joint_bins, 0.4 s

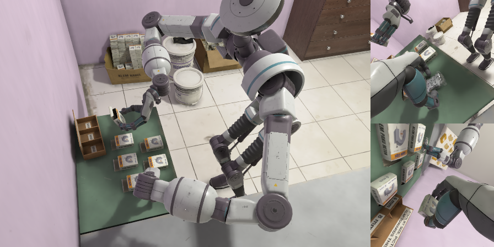R joints 95 52 -93 134 -19 -46 6, 666 -21 972, 98 -1 -18, 1 100 0, 62, tips 22 15 153, 29 98 154, 6 98 154. L joints 76 62 -57 104 105 -75 -73, 601 277 815, 1 0 -100, 24 97 0, 35, tips 23 -20 141, 23 -96 142, 9 -55 93. Torso joints 419. Base. Camera 727 979 2036, -23 -63 -74, -95 31 3

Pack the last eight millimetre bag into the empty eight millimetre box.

128 128 128 128 128 128 128 101 128 128 128 128 128 128 128 128 128 126 127 128 126 127 130 126 58 128 125 125 129 131 126 128 128 127 128 128 128 128
